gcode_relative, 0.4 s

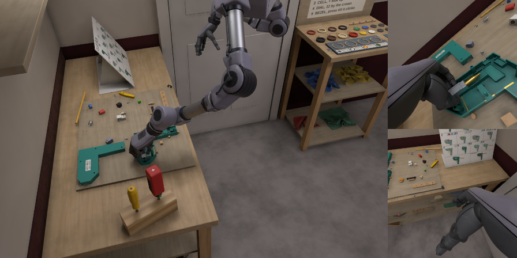R 222 -64 1048, -37 43 -82, 92 6 -39, 96, tips 15 -12 123, 26 105 124, 5 106 125, -16 106 122, -40 102 103. L 279 580 903, 2 0 -100, -84 -54 -1, 23, tips 15 -28 124, 22 -66 125, 5 -66 125, -12 -42 60, -27 -38 56. Base. Camera -276 1306 1846, 29 -67 -68, -93 -37 -4

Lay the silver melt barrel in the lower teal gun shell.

T2 G91 G1 X-0.8 Y0.4 Z14.7 A0.0 B0.0 C0.0 S23.6
T2 M100 (ring) 0.2 0.9 3.1
T2 M100 (little) -0.5 0.8 1.1
